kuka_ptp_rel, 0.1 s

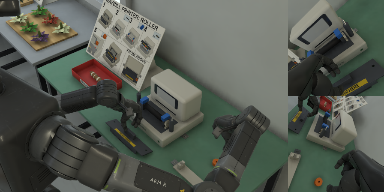R joints 39 55 -29 75 89 -73 -54, 500 -387 129, 0 1 -100, 57 82 1, 28, tips 15 17 124, 15 76 125, 7 44 74, -10 40 66, -21 39 59. L joints 32 3 -52 95 7 -89 41, 432 -52 62, -11 3 -99, -97 23 11, 28, tips 15 -26 125, 23 -68 125, 6 -68 125, -10 -40 66, -21 -40 59. Torso joints 363. Base. Camera -303 -647 1052, 61 44 -66, 58 -81 -1

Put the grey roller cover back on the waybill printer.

R: GRIP(28.2)
L: PTP_REL {A1 -0.38, A2 0.13, A3 -0.14, A4 -0.78, A5 -0.24, A6 1.11, A7 -0.01}
